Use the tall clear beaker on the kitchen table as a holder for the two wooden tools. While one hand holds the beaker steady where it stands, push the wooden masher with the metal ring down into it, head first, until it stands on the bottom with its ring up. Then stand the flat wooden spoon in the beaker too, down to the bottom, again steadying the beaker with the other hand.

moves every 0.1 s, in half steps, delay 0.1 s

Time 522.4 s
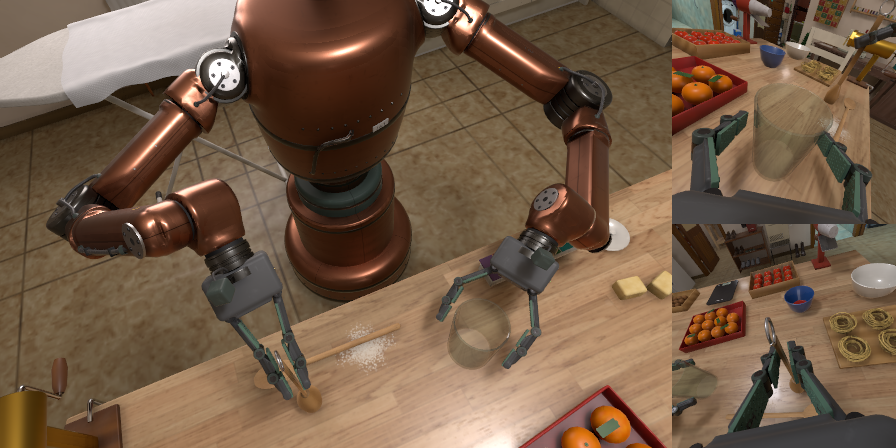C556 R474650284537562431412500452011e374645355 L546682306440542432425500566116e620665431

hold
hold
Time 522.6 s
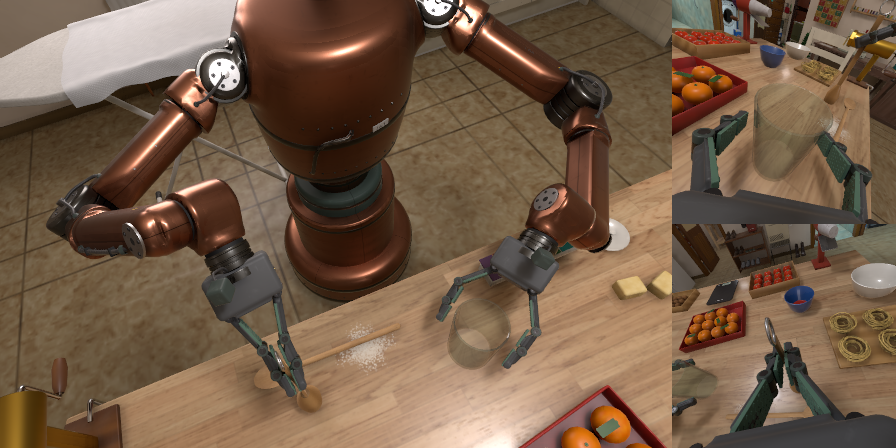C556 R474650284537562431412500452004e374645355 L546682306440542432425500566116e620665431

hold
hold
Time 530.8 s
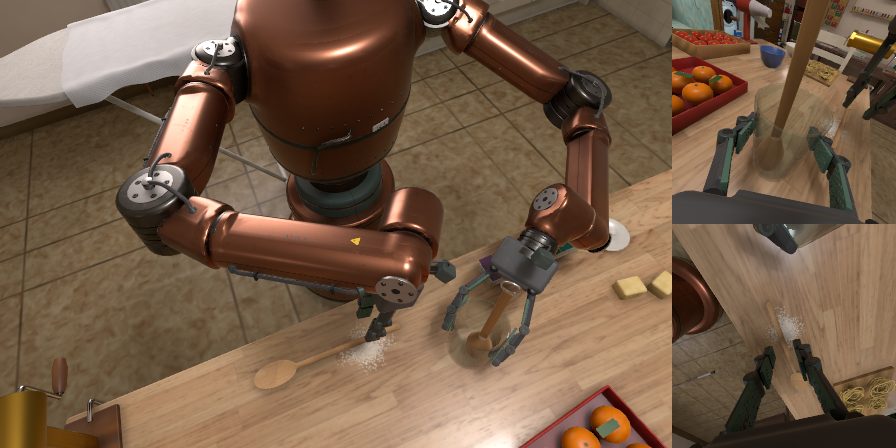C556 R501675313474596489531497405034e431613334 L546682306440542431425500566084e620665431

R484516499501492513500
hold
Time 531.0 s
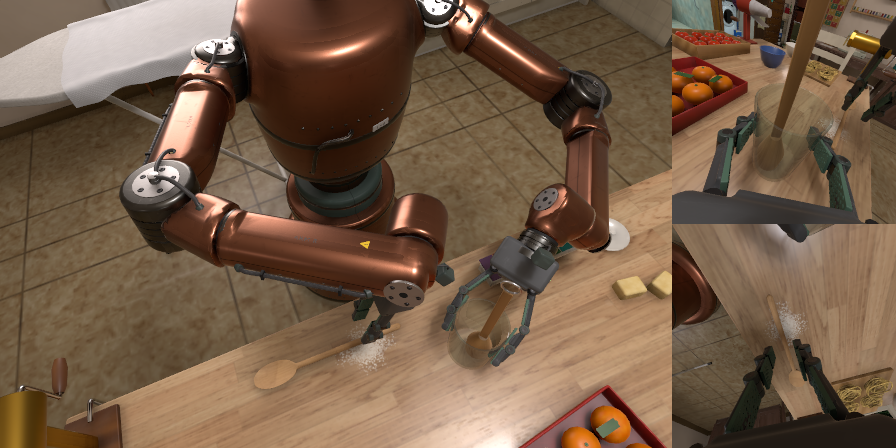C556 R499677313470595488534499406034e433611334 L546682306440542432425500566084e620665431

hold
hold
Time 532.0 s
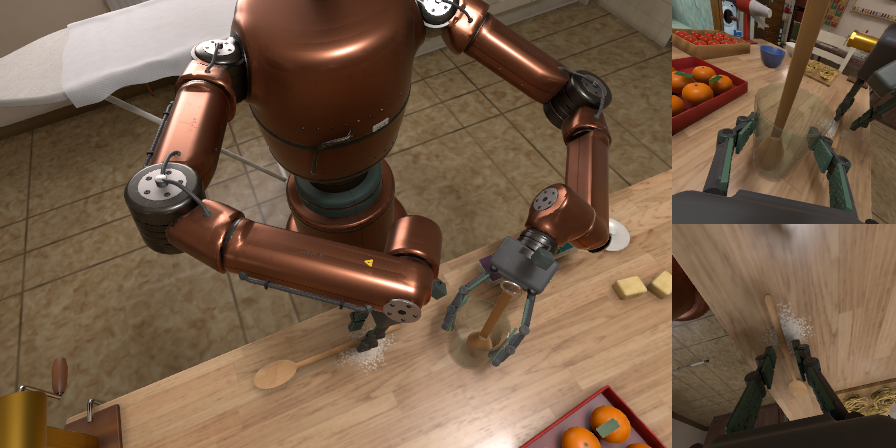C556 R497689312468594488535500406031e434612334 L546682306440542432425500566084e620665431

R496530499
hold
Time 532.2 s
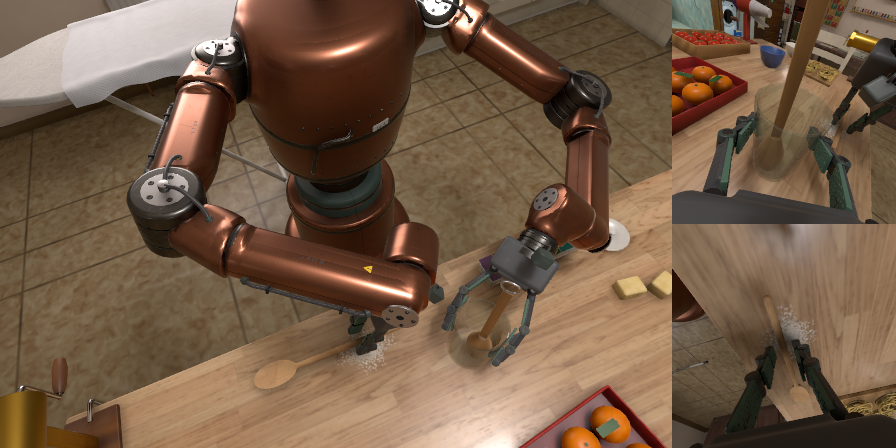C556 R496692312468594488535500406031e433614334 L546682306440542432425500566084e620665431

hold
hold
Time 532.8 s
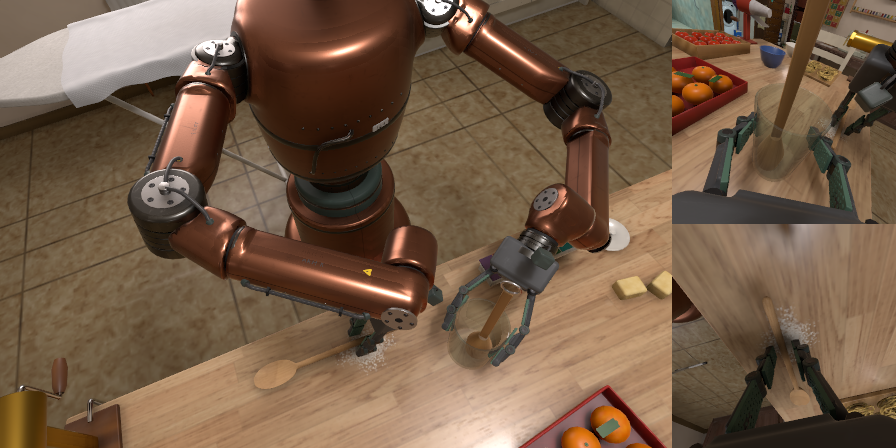C556 R496694312468594488535500406027e433615334 L546682306440542432425500566084e620665431

hold
R500500500
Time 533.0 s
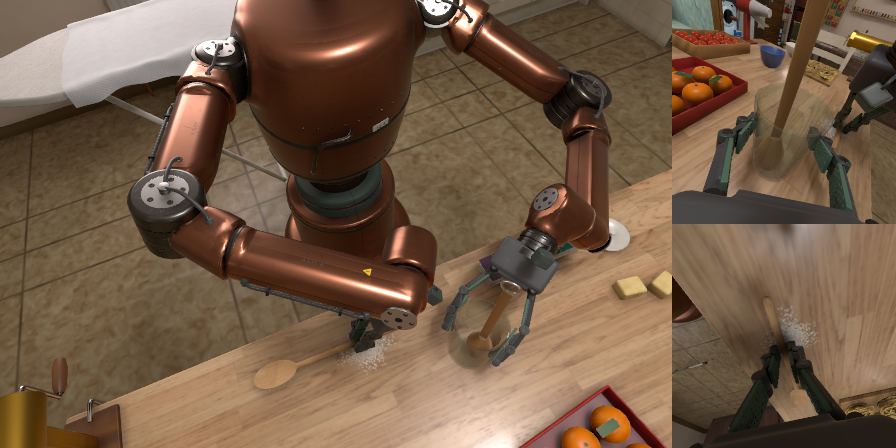C556 R496694312468594488535500406012e433615334 L546682306440542432425500566084e620665431

hold
hold
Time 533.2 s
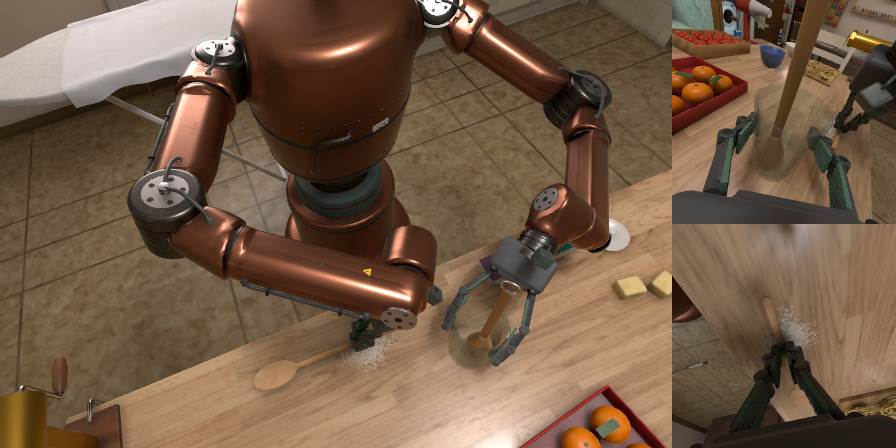C556 R496694312468594488535500406011e433615334 L546682306440542432425500566084e620665431

hold
hold
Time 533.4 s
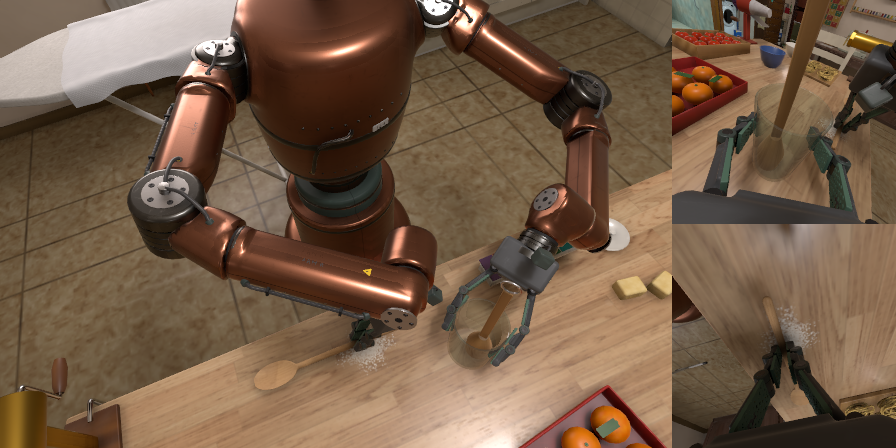C556 R496694312468594488535500406011e433615334 L546682306440542432425500566084e620665431

hold
R500474500500500494500
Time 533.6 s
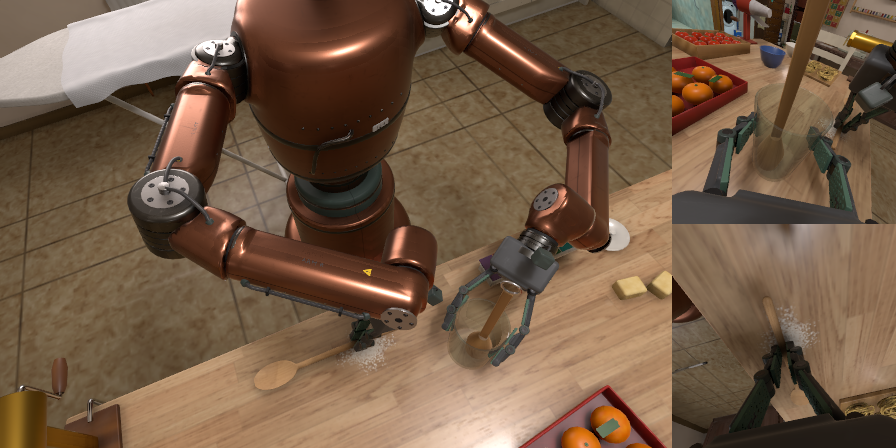C556 R496694312468594488535500406011e433615334 L546682306440542432425500566084e620665431

R501446501501502487500
R506406500503504475500
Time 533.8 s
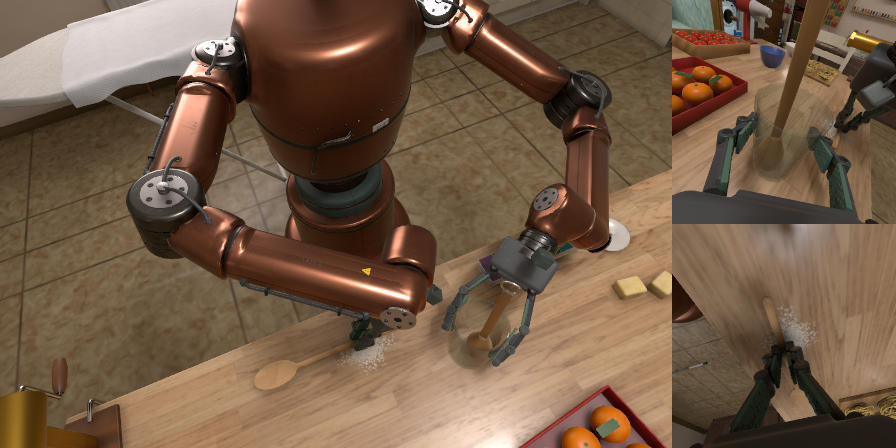C556 R496692312469594488535500406011e433615334 L546682306440542432425500566084e620665431

R511380500506508466500
R523366497507508459500
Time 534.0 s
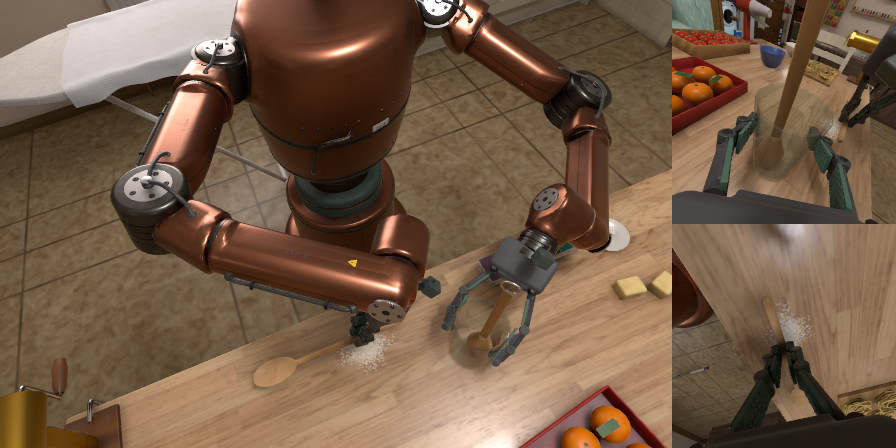C556 R497685312476596489534498406011e429612334 L546682306440542432425500566084e620665431

R531366497507510456500
R541372496507510453500
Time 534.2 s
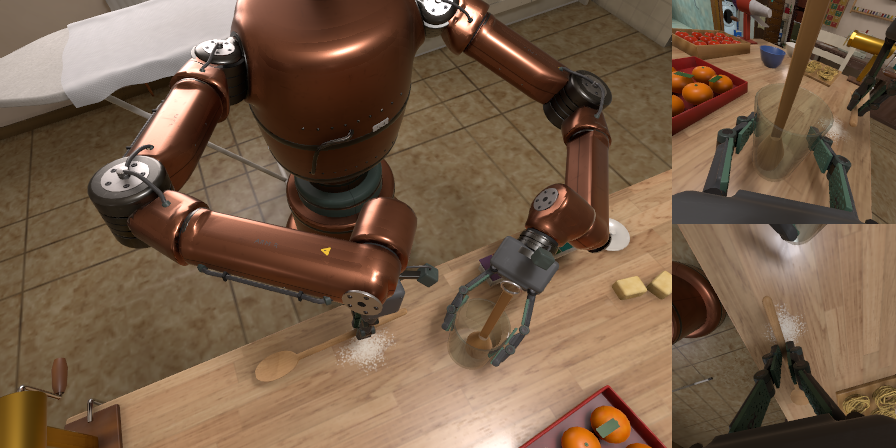C556 R499674312487599492531496405011e423609335 L546682306440542432425500566084e620665431

R547376496506510452500
R550380496507510451500
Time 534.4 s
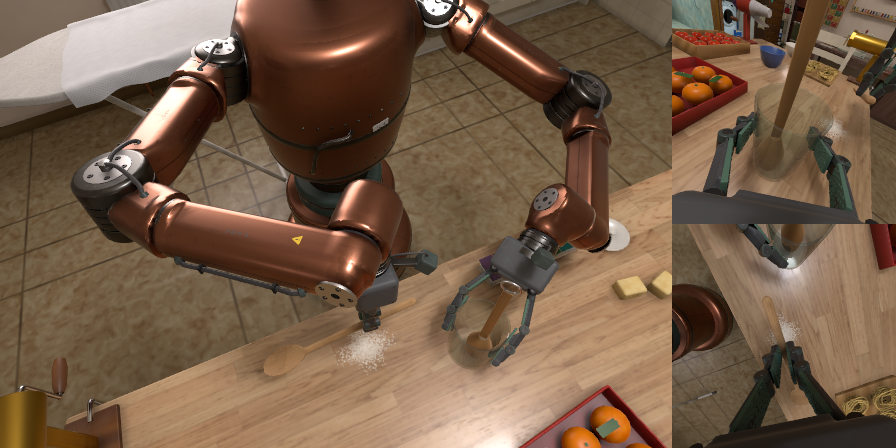C556 R502663312500600494528494404011e419606336 L546682306440542432425500566084e620665431

R550382496507510451500e462480513
R550382493507510451500
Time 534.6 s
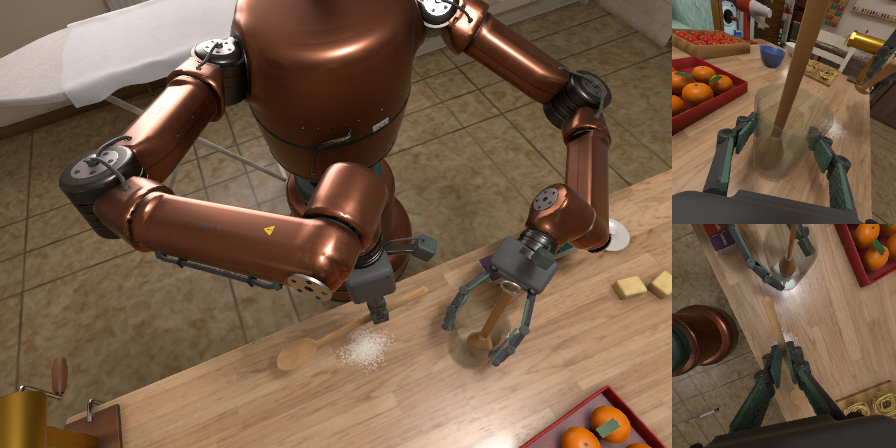C556 R506654311513599496524493403011e416605337 L546682306440542432425500566084e620665431

R551382495507510451500
R551384495507510451500
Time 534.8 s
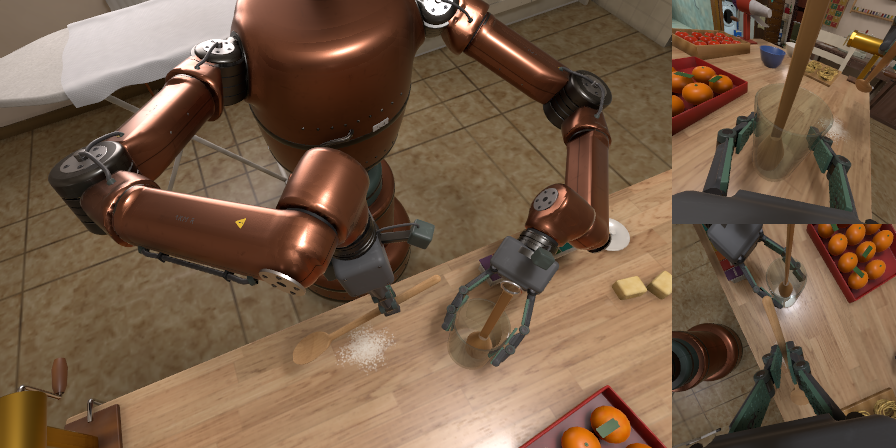C556 R510644311527596498520492402011e413603338 L546682306440542432425500566084e620665431

R550390496507510451500
R548396495506512449500
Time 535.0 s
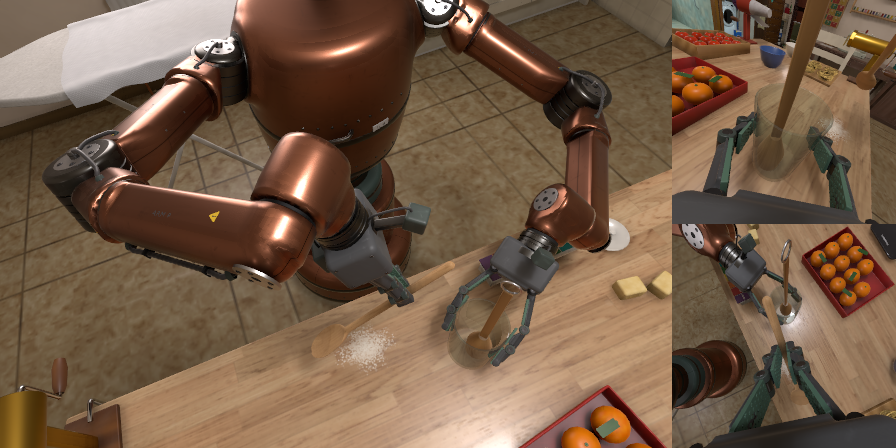C556 R514635311539592499517492402011e411602338 L546682306440542432425500566084e620665431

R545404495506512449500
R545412495506510449500
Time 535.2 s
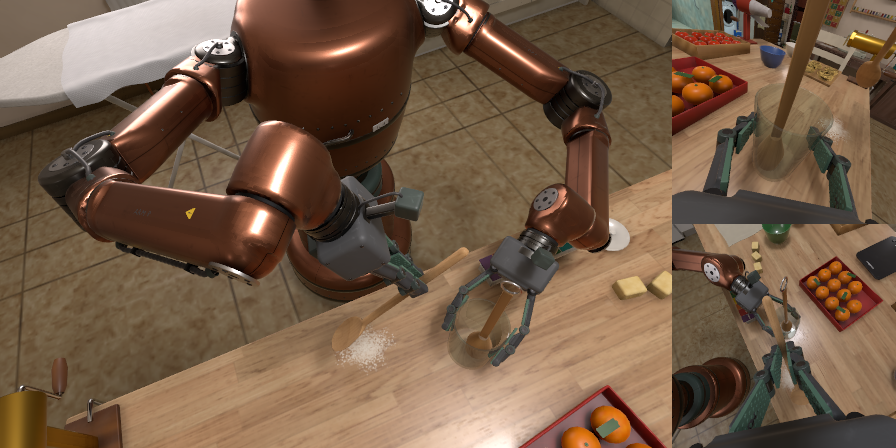C556 R518627310552586499512492401011e409603339 L546682306440542432425500566084e620665431

R544418496507510451500
R545424495507510451500
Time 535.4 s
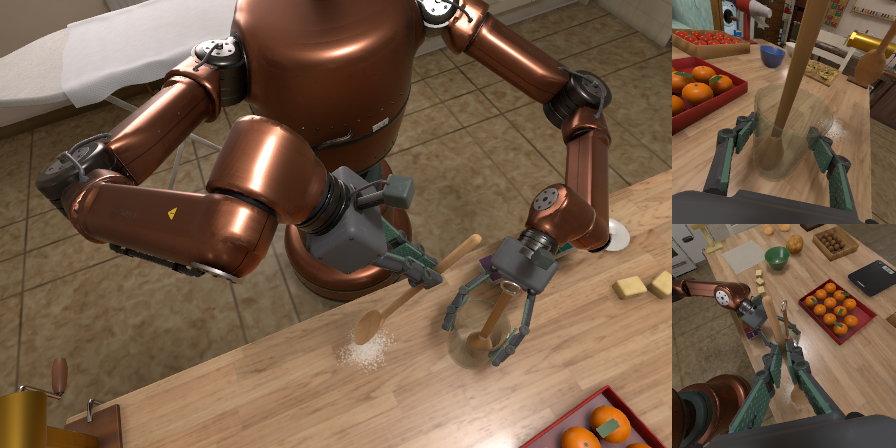C556 R522620310563578499508492401011e407604339 L546682306440542432425500566084e620665431

R547432496507510451500
R550446496507510448500
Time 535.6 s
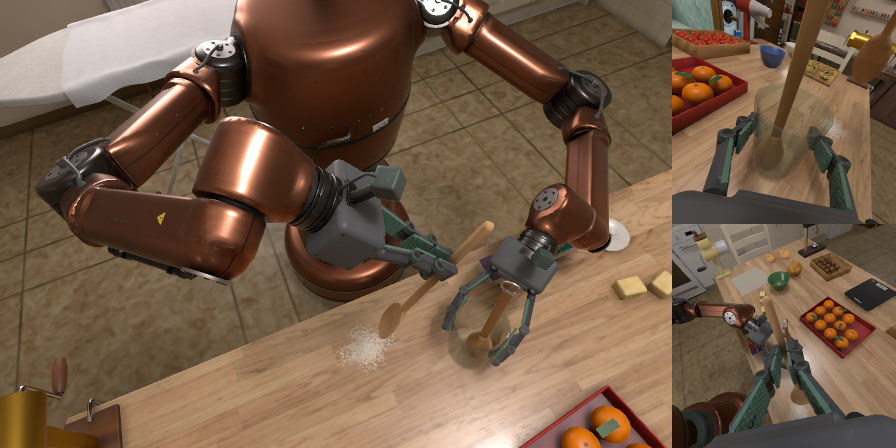C556 R526613309573568499504494400011e405606339 L546682306440542432425500566084e620665431

R551460495506510449500
R548478495507510453500
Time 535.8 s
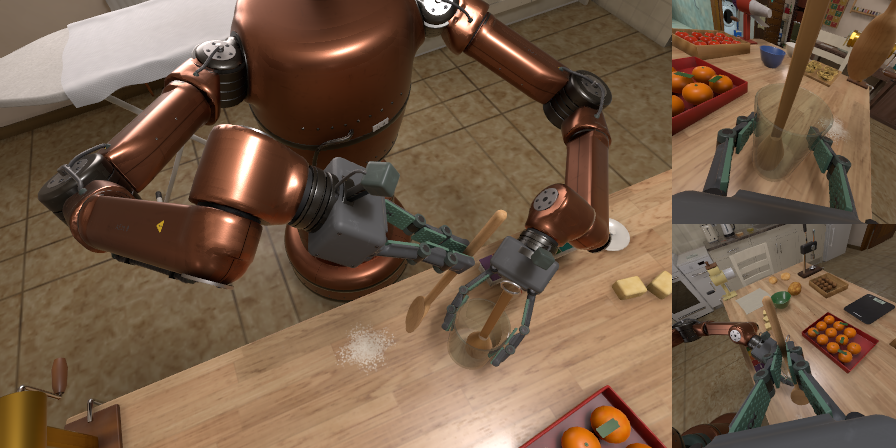C556 R529610309580561498502495400011e404610339 L546682306440542432425500566084e620665431

R544488496506508460500
R537496497504506467500
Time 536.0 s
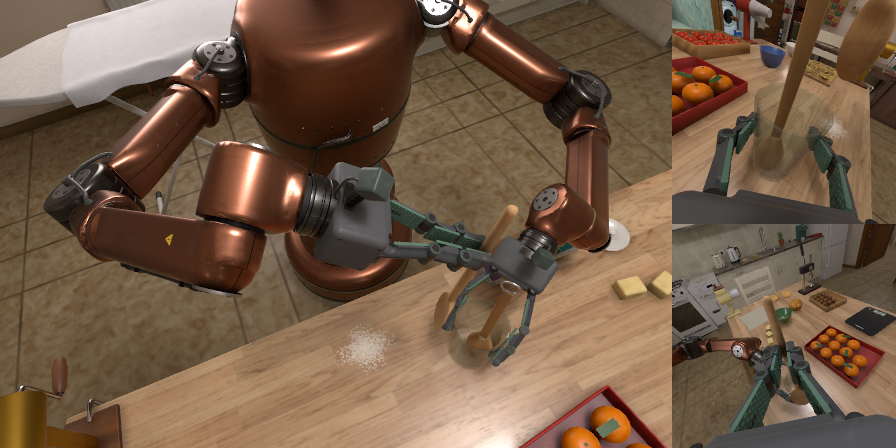C556 R534607309588547497497498400011e403614339 L546682306440542431425500566084e620665431

R527498496503506475500
R516500499
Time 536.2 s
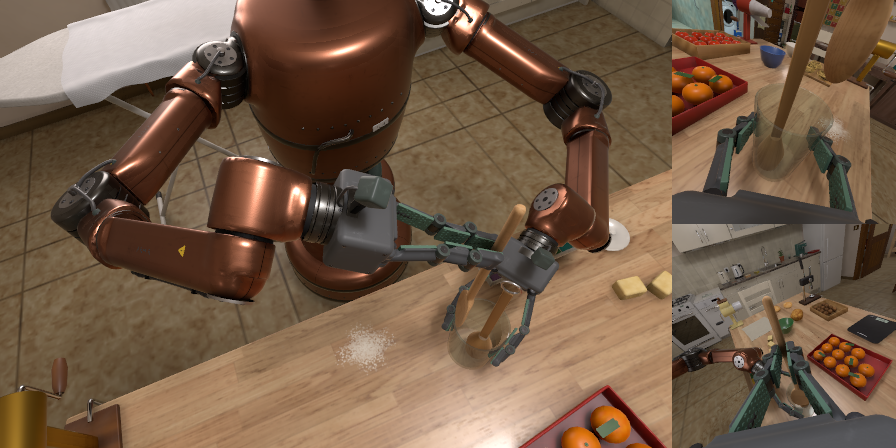C556 R537607308592539496496499400011e402619338 L546682306440542432425500566084e620665431

R508500500
R503500500500500497500
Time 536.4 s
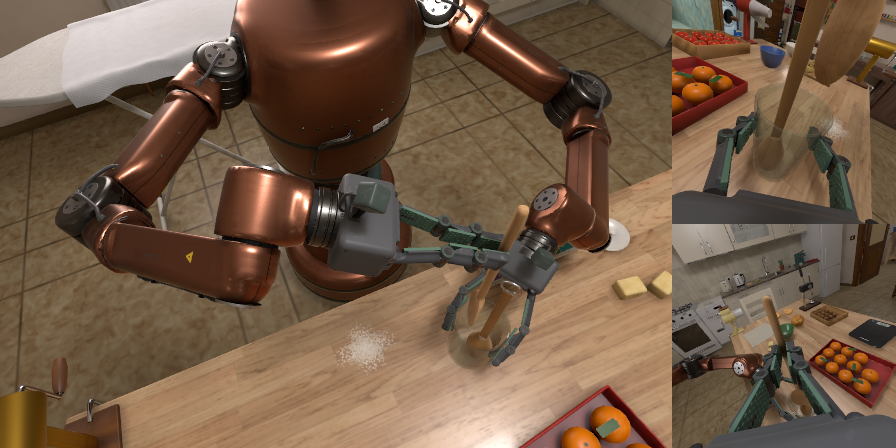C556 R538607308594535495494500400011e402622338 L546682306440542431425500566084e620665431

hold
hold
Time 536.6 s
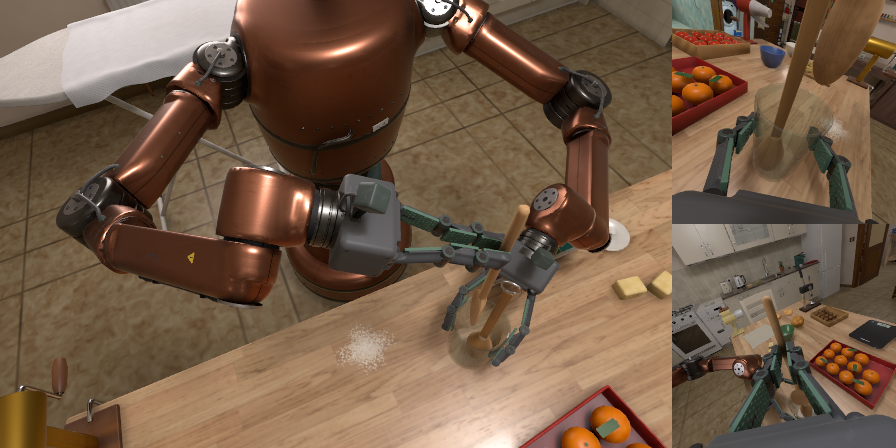C556 R538607308594534495494500400011e402622338 L546682306440542432425500566084e620665431

hold
R501518501
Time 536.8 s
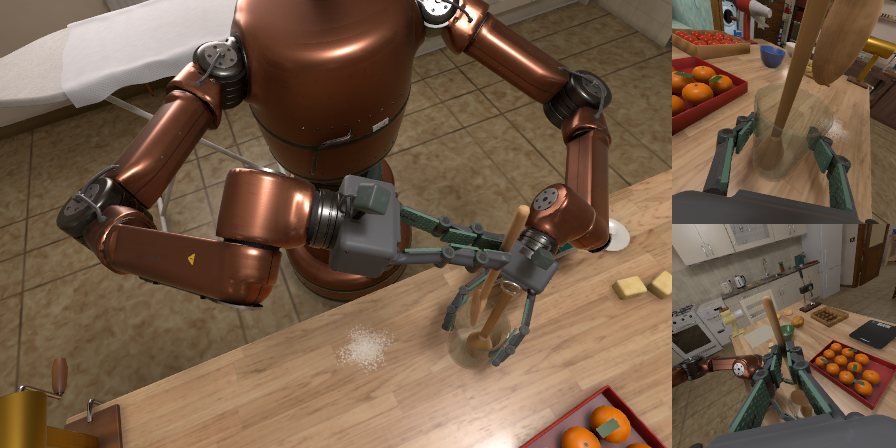C556 R538607308594534495494500400011e402622338 L546682306440542431425500566084e620665431

R501540501
R499568501500500497500
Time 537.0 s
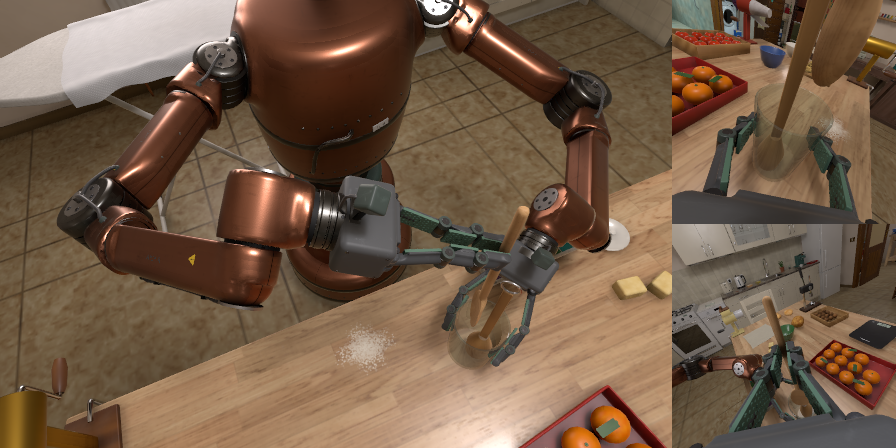C556 R538608308594534495494500400011e402623338 L546682306440542432425500566084e620665431

R494586500e477550508
R490598501500500494500e470562513
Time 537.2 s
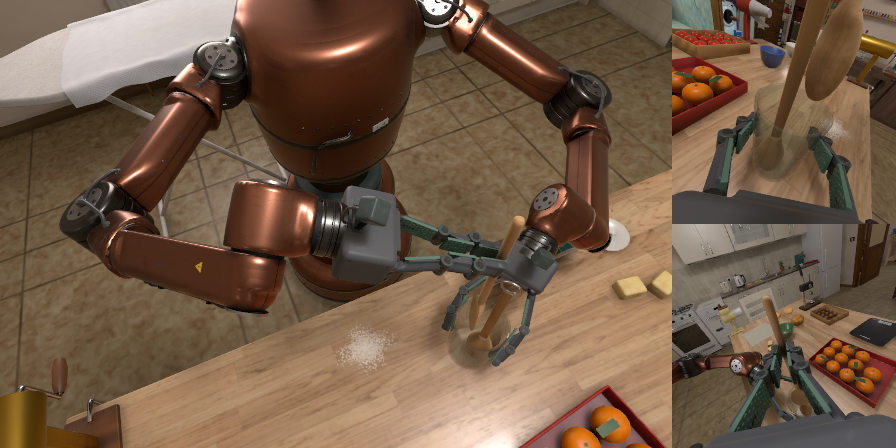C556 R538614308594534495494500400011e401625339 L546682306440542432425500566084e620665431

R487602501500500492500
R483604503500500489500
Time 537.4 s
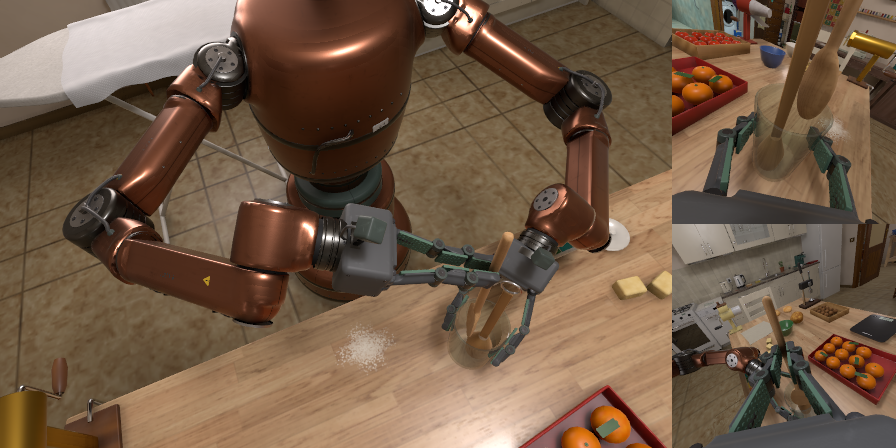C556 R537622308594532495494500400011e399630339 L546682306440542431425500566084e620665431

R477602503500500486500
R475592503499498484500
